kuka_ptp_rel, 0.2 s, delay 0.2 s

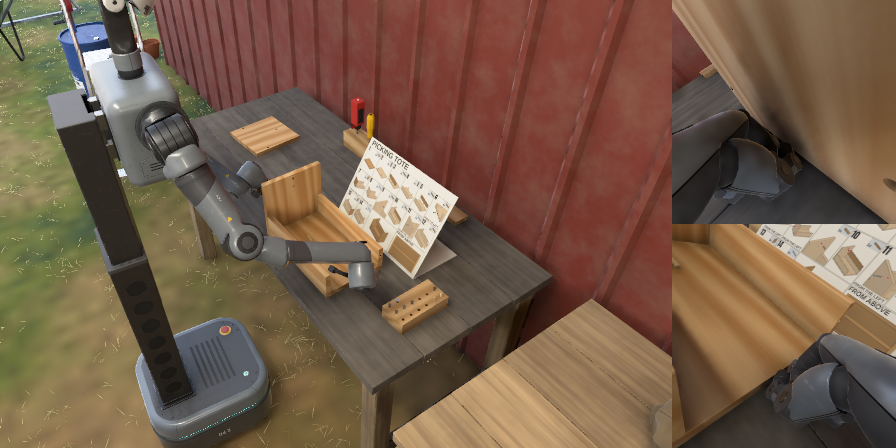R joints 11 31 -7 58 75 -55 -56, 495 -362 777, -13 20 -97, 84 54 0, 0, tips 34 62 104, 25 43 65, 6 40 65, -13 37 60. L joints 8 30 -61 82 -5 -27 65, 440 54 774, -7 -23 -97, -96 27 0, 0, tips 36 -64 101, 25 -44 65, 6 -40 64, -13 -38 60. Torso joints 837. Base. Camera -98 -1349 2048, 35 67 -66, 88 -48 -1

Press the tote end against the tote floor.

R: PTP_REL {A1 -0.05, A2 -0.01, A3 -0.02, A4 0.11, A5 -0.04, A6 0.01, A7 0.08}
R: SET_thumb({thumb_x 0.7, thumb_y 1.4, thumb_z -1.2})
L: PTP_REL {A1 0.11, A2 -0.17, A3 -0.02, A4 -0.17, A5 0.02, A6 -0.03, A7 -0.01}
L: SET_thumb({thumb_x 1.1, thumb_y -0.1, thumb_z 1.0})
L: SET_index({index_x 0.1, index_y -0.9, index_z -0.1})
